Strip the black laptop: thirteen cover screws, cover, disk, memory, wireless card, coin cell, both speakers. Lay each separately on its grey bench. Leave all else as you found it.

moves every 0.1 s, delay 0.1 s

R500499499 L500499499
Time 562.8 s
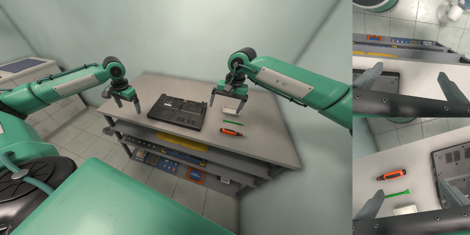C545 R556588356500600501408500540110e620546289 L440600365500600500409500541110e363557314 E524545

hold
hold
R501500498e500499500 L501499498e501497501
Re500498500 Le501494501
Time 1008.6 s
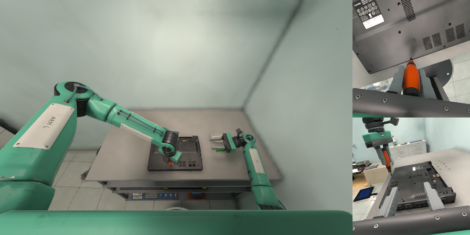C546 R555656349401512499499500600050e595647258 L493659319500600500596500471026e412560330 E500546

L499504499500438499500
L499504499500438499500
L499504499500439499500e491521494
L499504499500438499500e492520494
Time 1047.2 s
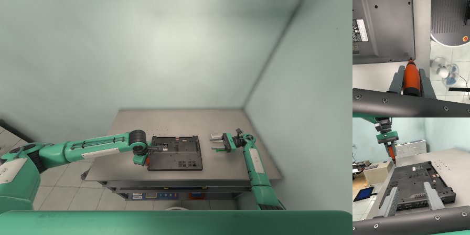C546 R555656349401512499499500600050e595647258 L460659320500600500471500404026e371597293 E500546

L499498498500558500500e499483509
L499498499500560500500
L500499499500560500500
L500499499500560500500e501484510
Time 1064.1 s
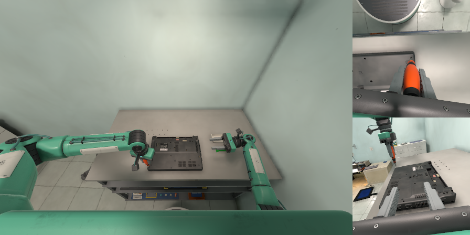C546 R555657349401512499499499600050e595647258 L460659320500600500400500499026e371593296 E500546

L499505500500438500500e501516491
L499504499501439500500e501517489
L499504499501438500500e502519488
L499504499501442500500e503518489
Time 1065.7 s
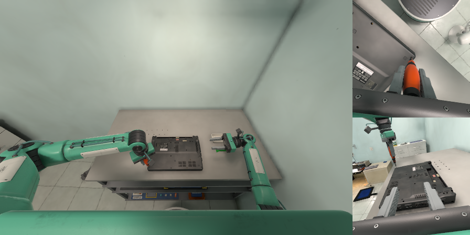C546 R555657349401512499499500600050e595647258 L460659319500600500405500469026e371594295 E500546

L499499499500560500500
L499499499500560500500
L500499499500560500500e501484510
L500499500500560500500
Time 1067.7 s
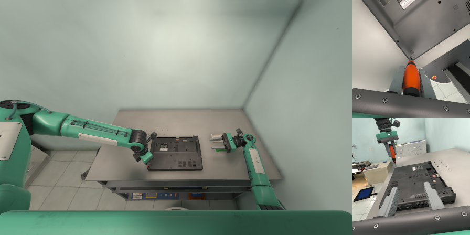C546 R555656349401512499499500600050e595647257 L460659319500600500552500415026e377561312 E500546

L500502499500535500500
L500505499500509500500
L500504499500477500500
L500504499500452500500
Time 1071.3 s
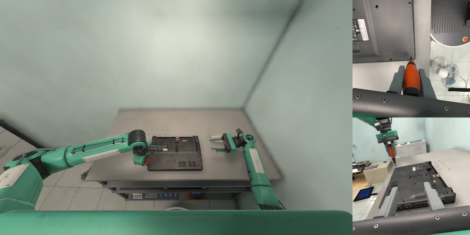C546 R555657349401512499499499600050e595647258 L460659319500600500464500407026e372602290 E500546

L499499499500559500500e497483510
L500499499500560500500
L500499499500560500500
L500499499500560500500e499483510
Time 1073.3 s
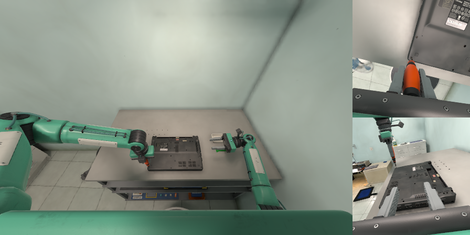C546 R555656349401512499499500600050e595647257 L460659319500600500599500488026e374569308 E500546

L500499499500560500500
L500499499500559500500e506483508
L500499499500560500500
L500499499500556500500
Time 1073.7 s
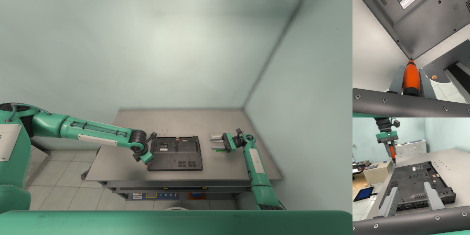C546 R555657349401512499499499600050e595647257 L460659319500600500552500415026e376563311 E500546

L500503499500535500500
L500505499500509500500
L500504499500477500500
L500504499500453500500
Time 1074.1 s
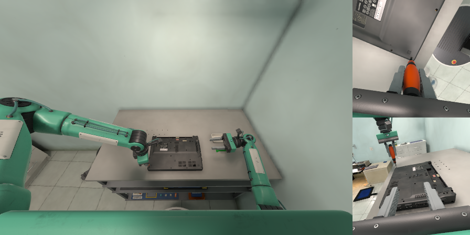C546 R555657349401512499499499600050e595647258 L460659320500600500537500407026e377562312 E500546

L499504499500441499500e495517493
L499504499500439499500
L499504499500438499500
L500504499500438500500
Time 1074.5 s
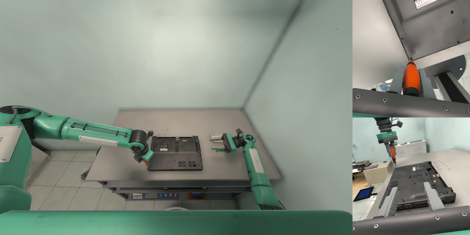C546 R555657349401512499499499600050e595647258 L460659320500600500595500468026e374569309 E500546

L500504499500438500500
L500504499500438500500
L499504499500438499500e496517491
L499504499501438499500e497515492
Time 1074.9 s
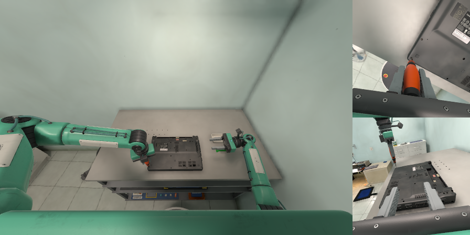C546 R555657349401512499499499600050e595647258 L460659320500600499584501555026e372575305 E500546

L500504499501439500500
L500504499500438500500
L499504499500437499500
L499504499501438499500
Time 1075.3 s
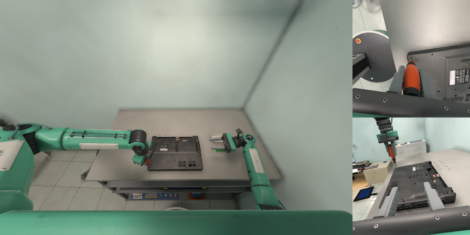C546 R555657349401512499499499600050e595647258 L460659320500600499510501600026e371582302 E500546

L500504499501439500500e498517491
L500504499500439500500e499515492
L500504499500438499500e499516491
L500504499500438499500e499517490
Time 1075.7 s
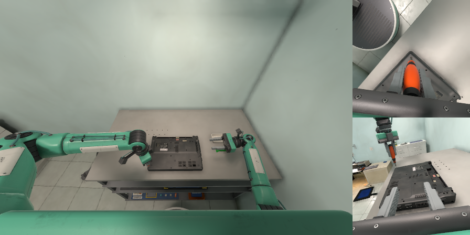C546 R555657349401512499499499600050e595647258 L460659320500600500429500570026e370588298 E500546

L500504499500438500500e500518490
L500504499500439500500e500519489
L500504499501438500500e500518489
L499504499501438500500e501518489
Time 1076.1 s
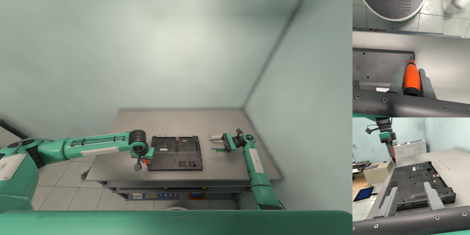C546 R555657349401512499499499600050e595647258 L460659320500600500401500487026e371595295 E500546

L499504499500439499500e501518488
L499504499500438499500e502519488
L500504499500438500500e503519489
L500504499500442500500e504518489
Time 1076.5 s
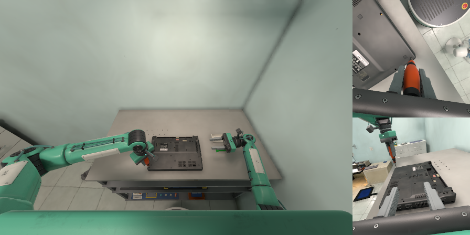C546 R555657349401512499499499600050e595647258 L460659320500600500447500415026e372602290 E500546

L499501499500462500500
L499498499
hold
L500498499
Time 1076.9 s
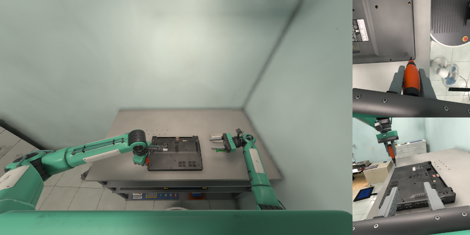C546 R555657349401512499499500600050e595647258 L460659320500600500477500403026e372605288 E500546

hold
hold
L500499499500524500500
L500499499500549500500
L499499499500560500500e497482511
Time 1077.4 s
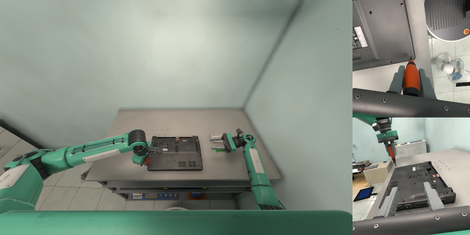C546 R555657349401512499499500600050e595647258 L460659320500600500445500416026e372602290 E500546

L499499499500560500500
L500499499500560500500
L500499499500559500500e499483511
L500499499500560500500
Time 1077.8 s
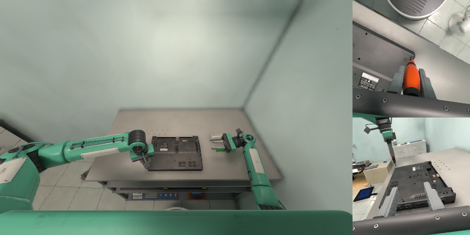C546 R555657349401512499499499600050e595647258 L460659319500600500400500491026e371595294 E500546

L500499499500560500500
L500499499500559500500
L500499499500560500500e500484509
L499499499500559500500
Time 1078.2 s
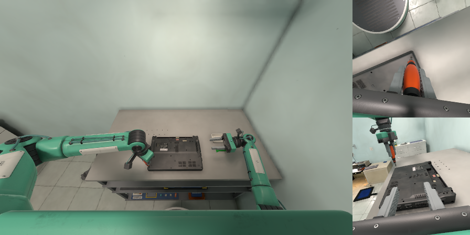C546 R555657349401512499499499600050e595647258 L460659319500600500430500572026e370588298 E500546

L500499499500560500500
L500499499500560500500e503484510
L500499500500560500500
L500499500500560500500
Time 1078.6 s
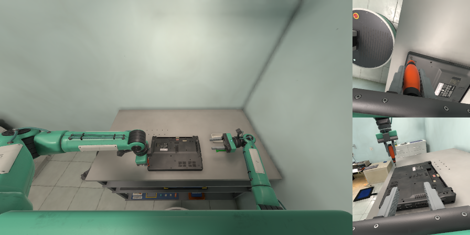C546 R555657349401512499499500600050e595647257 L460659320500600500512500599026e371582301 E500546

L500499499500561500500
L500499499500561500500e504485509
L500499499500560500500
L500499499500559500500
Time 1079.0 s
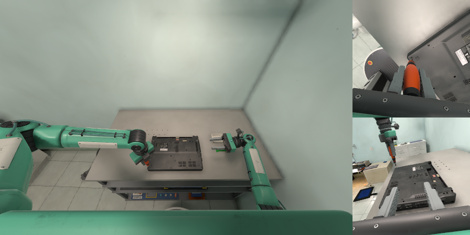C546 R555657349401512499499500600050e595647257 L460659320500600499585500552026e372576305 E500546

L500499499500560500500e505483509
L501499499500560500500
L501499499500560500500
L500499499500560500500
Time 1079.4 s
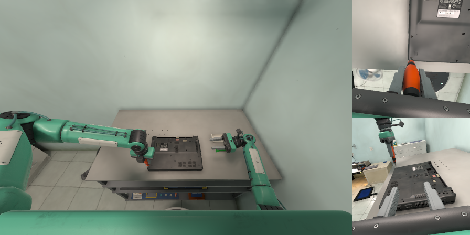C546 R555657349401512499499499600050e595647257 L460659319499600500594500466026e374569308 E500546

L500499499500561499500e505484507
L500499499500560499500
L500499499500556500500
L500502499500536500500
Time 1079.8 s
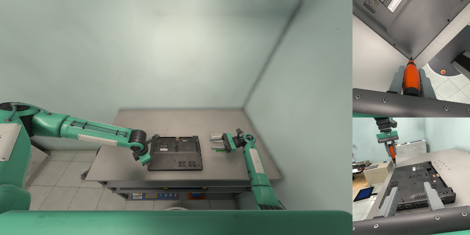C546 R555656349401512499499500600050e595647257 L460659319500600500534500406026e376563311 E500546

L500505499500509500500
L500504499500477500500
L500504499500452500500
L499505499500441499500e495517493
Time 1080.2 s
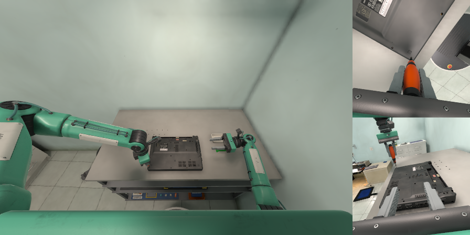C546 R555657349401512499499499600050e595647258 L460659320499600500555500416026e376565311 E500546

L499504499500438499500
L499504499500438500500
L499505499500438500500
L499505499500438500500
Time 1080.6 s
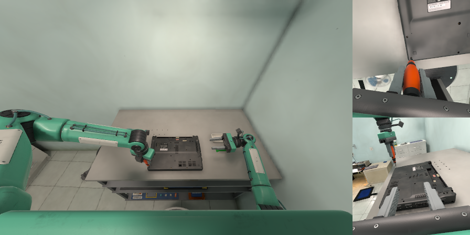C546 R555656349401512499499499600050e595647258 L460659320500600499600500491026e373571307 E500546

L499504499500439500500
L499504499500438500500e497517492
L499504498500438500500e497516492
L500505498500438500500e498517492
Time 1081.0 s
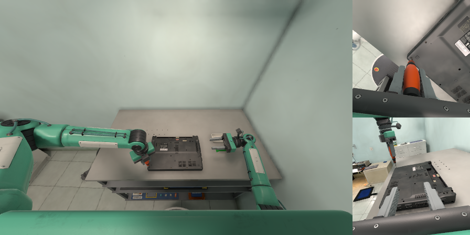C546 R555657349401512499499499600050e595647258 L460659320500600499570500571026e372578304 E500546

L500505499500438500500
L499505499500438499500
L499504499500438499500
L500504499500438500500
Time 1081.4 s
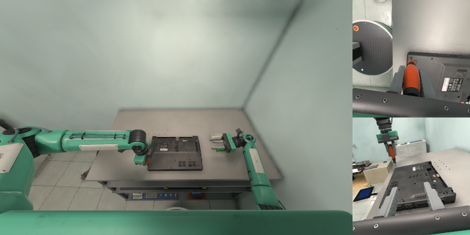C546 R555657349401512499499499600050e595647258 L460659320500600499488501599026e370585300 E500546

L500504499500438500500e500516492
L500505499501438500500e499516491
L500505499501437500500e499517490
L500505499501438499500e500518489
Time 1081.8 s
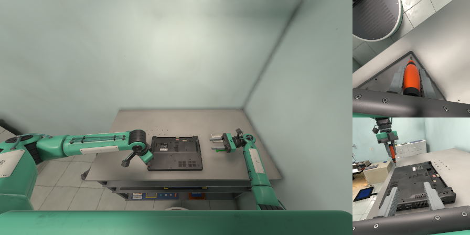C546 R555657350401512499499499600050e595647258 L460659320500600500414500552026e371591297 E500546

L500505499500439499500e500518489
L500505499500438499500e501519489
L500505499500438500500e501519488
L500505499500439500500e502519488
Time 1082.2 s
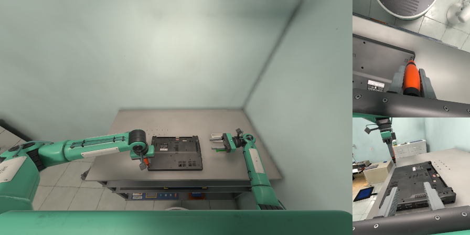C546 R555657349401512499499499600050e595647258 L460659320500600500406500466026e371598293 E500546

L499505499501438500500e502519488
L499505499501439500500e502519488
L499504499500442500500e503518488
L499502499500463500500
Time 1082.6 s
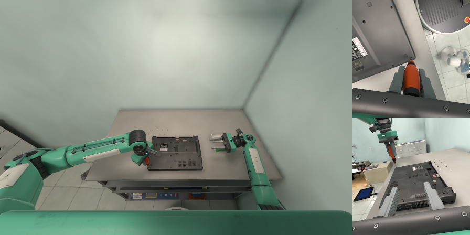C546 R555657350401512499499499600050e595647258 L460659320500600500466500406026e372605289 E500546

L499501499
L499500499500497500500
L499499499
L499496499
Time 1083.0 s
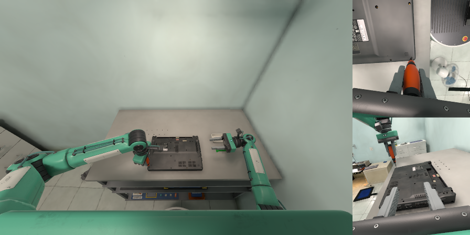C546 R555657349401512499499500600050e595647258 L460659320500600500477500403026e372606288 E500546

L500492499
L500489499
L500489499
L499491499
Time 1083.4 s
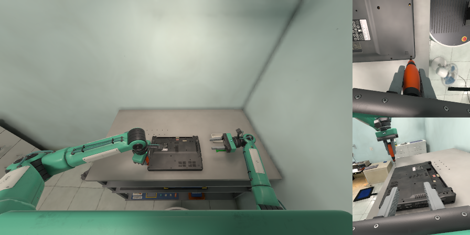C546 R555657349401512499499499600050e595647258 L460655320500600500478500403026e372605288 E500546

L500493499
L500495499
hold
hold
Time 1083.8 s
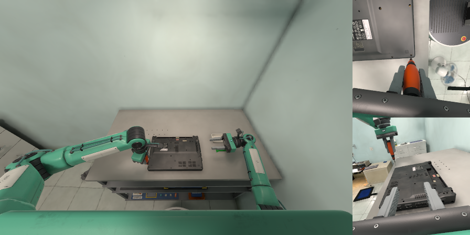C546 R555657349401512499499500600050e595647258 L460653320500600500478500403026e372604289 E500546

hold
L496497506502510500500
L491495514504521501500
L486496524506534503500
L483497531508545505500e491477507
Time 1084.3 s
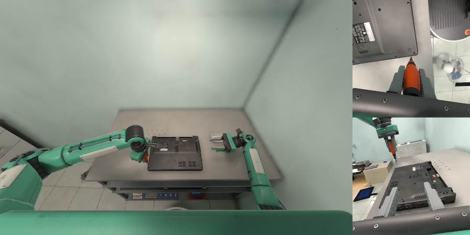C546 R555657349401512499499499600050e595647258 L457652324499600504458503409026e370600290 E500546

L479498535509550507500e489474506
L478499535509551507500e487476501
L477500536508551508500e487478498
L477500536508551509500e488479497
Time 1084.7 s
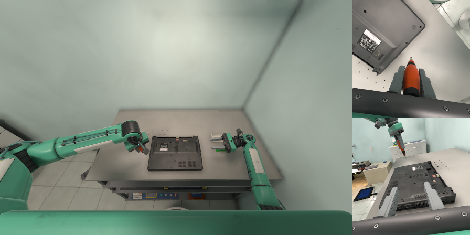C546 R555656349401512499499500600050e595647257 L448652339498598518408505462026e365590290 E500546

L477500536508551512500e492481500
L479501536508549515500e495484503
L479501536508549517500e497485504
L479501536509549518500e497486502
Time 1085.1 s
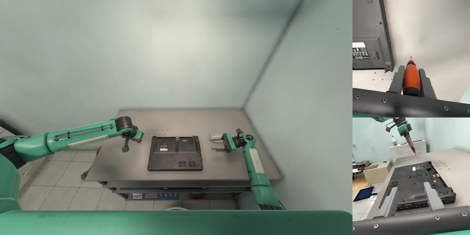C546 R555656349401512499499500600050e595647258 L439653355497595531407486535026e362582291 E500546

L478503534509547518500e497487501
L478506532508544517500e497488501
L482515527506535514500
L488524521505526511500
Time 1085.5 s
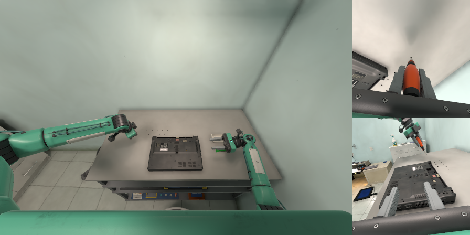C546 R555657349401512499499499600050e595647257 L429656370499590543454461580026e361578291 E500546

L493525514504517508500
L496518508502510505500
L499510502501505503500
L500506498
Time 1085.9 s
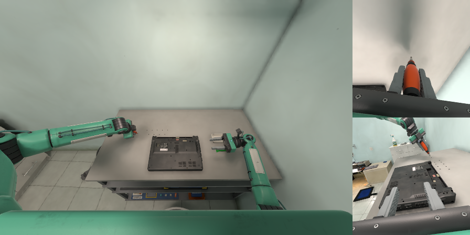C546 R555657349401512499499500600050e595647257 L426665376500588547478454586026e362580292 E500546

L501504496
L501503496
L501501496
L501501496
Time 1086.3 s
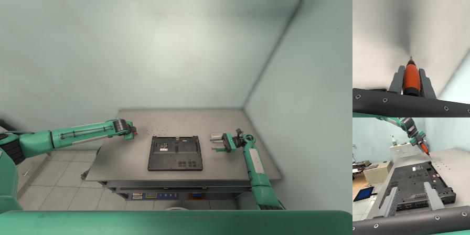C546 R555657349401512499499499600050e595647257 L426667375500588548479453586026e362581292 E500546

L500500496
L500498495
L500494494
L500490494
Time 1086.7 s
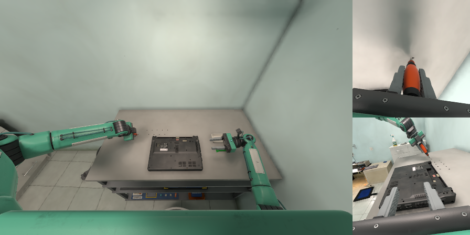C546 R555657349401512499499500600050e595647257 L426667373500588547479454586026e362581291 E500546

L500484495
L500480496
L501479498
L501481499
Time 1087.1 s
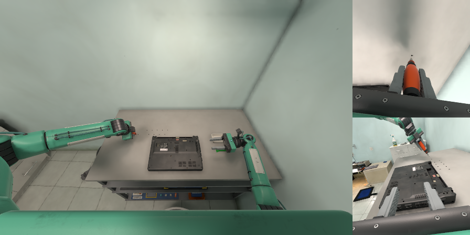C546 R555657349401512499499499600050e595647257 L426661372500588547479454586026e360578289 E500546

L500488499
hold
hold
hold
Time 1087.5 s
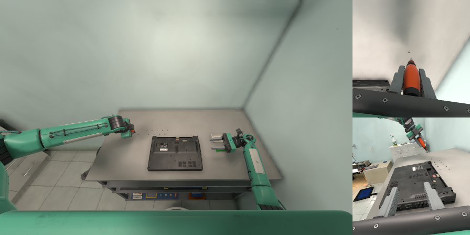C546 R555657349401512499499500600050e595647257 L426657372500588547479454586026e359577289 E500546

L504498494499511504500
L509497488497523509500e501490505
L514496482494536515500e503484510
L519496477492547519500e506481514
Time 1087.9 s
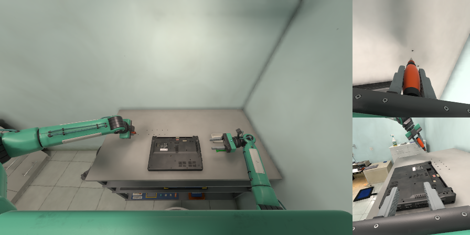C546 R555657349401512499499499600050e595647257 L429656367503590543513457590026e359573291 E500546

L522496475492551521500
L523496474492552521500
L523497474492553520500
L522497474493554518500e515483520
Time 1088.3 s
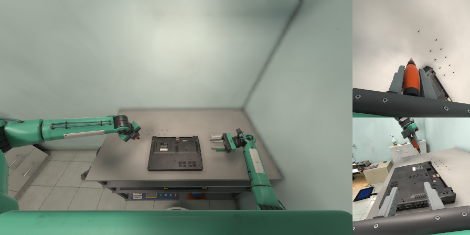C546 R555657349401512499499500600050e595647257 L439655357502596529582482555026e363566298 E500546

L521497475493555514500e514482518
L521497475492555511500
L521498475492555509500
L522498475492555508500
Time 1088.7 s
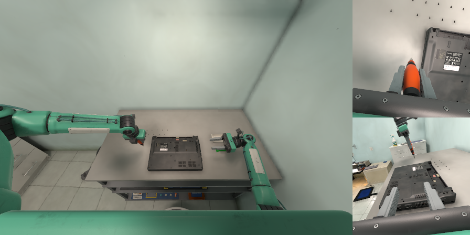C546 R555656349401512499499500600050e595647257 L448655346503599516597500476026e369559305 E500546

L523500475492553508500e523490521
L523502475492549507500e525490522
L520503479493537505500
L514504484495523502500
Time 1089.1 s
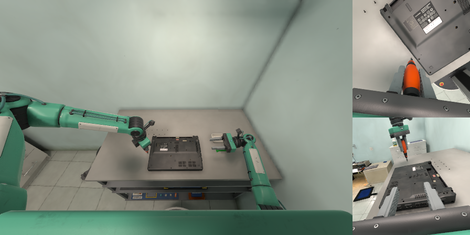C546 R555657349401512499499500600050e595647257 L457655336500600503559502419026e378555313 E500546

L507503491497511500500
hold
hold
L500499499
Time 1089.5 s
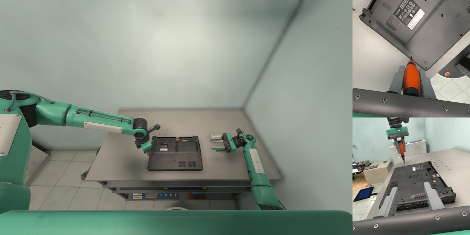C546 R555656349401512499499499600050e595647257 L459656334500600500551500414026e380556314 E500546

hold
L500503499
L500506499
L500505499
L500503499
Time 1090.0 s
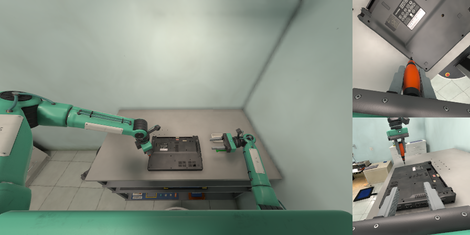C546 R555656349401512499499500600050e595647257 L459658334500600500551500414026e380557314 E500546

L500503499
L500504499500496500500
L500504499500475500500
L499504499500453500500
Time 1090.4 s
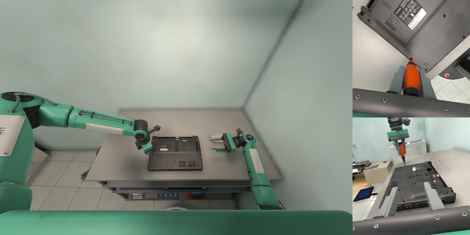C546 R555656349401512499499499600050e595647258 L459659335500600500563500423026e380559315 E500546

L499504499500442500500e496514496
L499504499500439499500e496511496
L499504498500438500500
L499504498500439500500
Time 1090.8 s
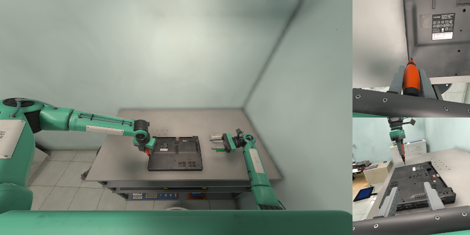C546 R555657349401512499499499600050e595647258 L459660335499600500600501498026e379563313 E500546

L499504498500439499500
L499504498500439499500e495515494
L500504498500439499500e498513496
L500504499500439499500e497514495
